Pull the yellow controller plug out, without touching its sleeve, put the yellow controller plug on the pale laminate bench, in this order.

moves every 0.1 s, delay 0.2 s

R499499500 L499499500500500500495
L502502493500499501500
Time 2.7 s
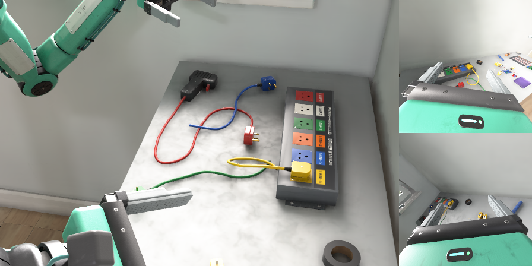C538 R502598328582531548539532414110e403654289 L498609500576518438436506423110e389663528

L507507481501496504492
L513512469503494506500
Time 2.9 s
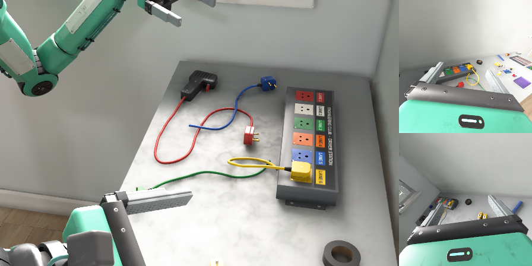C538 R502597328582531548539532414110e403654288 L499609499576519438436505423105e389663528

L518516461503493508493e519503493
L520518457503492508500e526506486
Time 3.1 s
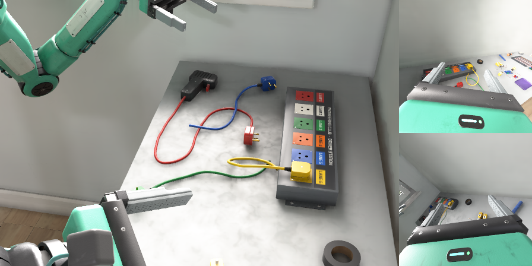C538 R502597328582531548539532414110e403654288 L501612493578524442440504420097e391663527

L521519456503491509492e530507481
L522520457503491509500e534507476
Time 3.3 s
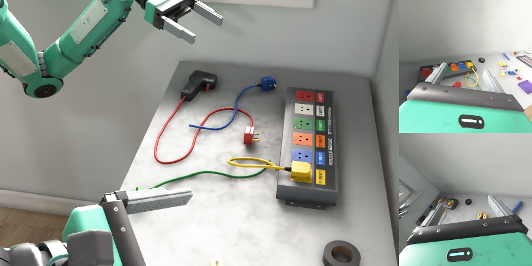C538 R502598328582531548539532414110e403654288 L506616484580530447444502417090e396664525

L522521458504491509492e536508470
L523522459504491509500
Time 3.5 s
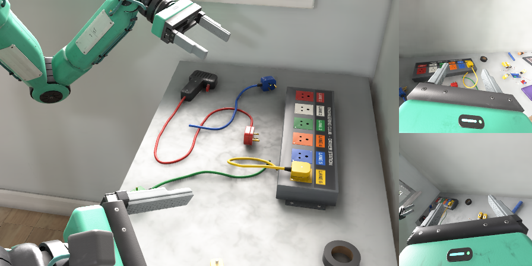C538 R502597328582531548539532414110e403654288 L510619477581535452448501414082e399665522

L525523459503491510492
L526524461503491510500
